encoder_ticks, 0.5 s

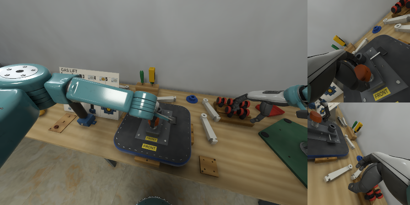R joints 103 91 -89 121 88 -58 8, 440 -375 1011, 0 0 -100, 92 39 0, 54, tips 15 12 124, 24 81 126, 7 82 125. L joints 102 18 -102 116 51 -82 97, 461 3 941, 0 0 -100, -99 12 0, 62, tips 15 -8 125, 24 -86 126, 6 -85 125. Torso joints 280. Base. Camera 161 1 1339, 72 1 -69, 1 -100 0
3223,3088,1035,3426,3048,1385,2140,54,15,12,124,24,81,126,7,82,125,3207,2249,892,3365,2629,1118,3154,62,15,-8,125,24,-86,126,6,-85,125,280,0,0,2048

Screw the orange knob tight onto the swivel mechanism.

3224,3088,1037,3426,3050,1384,2140,54,16,12,124,24,81,126,7,82,125,3195,2021,910,3077,2877,779,3721,63,15,-8,125,24,-86,126,6,-86,126,279,0,0,2048
